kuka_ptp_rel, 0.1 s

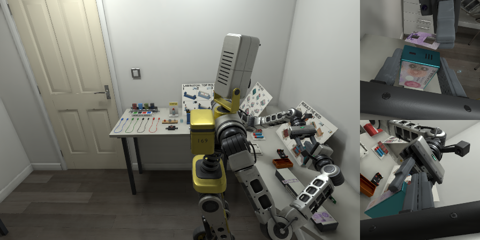R joints 25 41 -20 113 122 -58 49, 406 -73 315, 6 100 -1, 30 -1 95, 0. L joints 45 21 -38 106 -95 68 -37, 431 -55 277, 4 -91 -42, -100 0 -9, 54. Torso joints 469. Base. Camera -112 -899 868, -6 89 -45, 100 4 -4

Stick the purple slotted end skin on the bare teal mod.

R: PTP_REL {A1 0.84, A2 -1.22, A3 -0.27, A4 -1.94, A5 1.51, A6 -2.35, A7 -1.54}
R: GRIP(0.5)
L: PTP_REL {A1 0.01, A2 -0.01, A3 0.01, A4 -0.09, A5 0.04, A6 0.01, A7 -0.07}
L: GRIP(43.6)
